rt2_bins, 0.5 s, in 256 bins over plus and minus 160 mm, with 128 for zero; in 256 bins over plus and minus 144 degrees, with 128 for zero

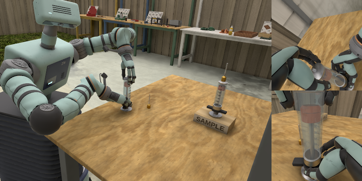R 510 -1 30, 18 67 -72, 97 -26 0, 19, tips 15 18 104, 14 61 105, 5 38 52. L 510 2 152, -1 1 -100, -74 68 1, 43, tips 13 -11 105, 20 -67 106, 6 -67 105. Base. Camera 770 -837 480, -23 89 -39, 96 27 5

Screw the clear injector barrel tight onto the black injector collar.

0 128 128 128 128 128 128 244 128 128 128 128 128 128 128 128 128 128 127 128 128 128 185 124 128 126 128 128 130 128 128 130 128 128 128 128
